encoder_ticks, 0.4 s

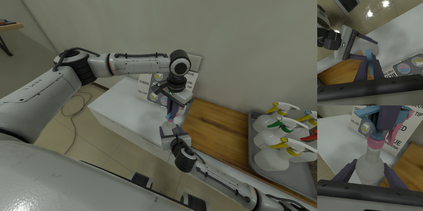R joints 31 19 -79 104 -15 -60 64, 464 70 445, 73 38 -56, 46 -89 0, 88. L joints 86 23 -87 94 87 -92 -138, 459 66 585, 0 0 -100, 49 87 0, 15. Torso joints 29. Base. Camera 145 25 996, 63 21 -74, 32 -95 0
2395,2261,1149,3234,1882,1367,2778,88,3031,2309,1055,3119,3035,1005,475,15,29,0,0,2048

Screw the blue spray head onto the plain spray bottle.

2396,2261,1146,3229,1880,1372,2782,82,3026,2310,1055,3121,3029,1009,151,0,32,0,0,2048
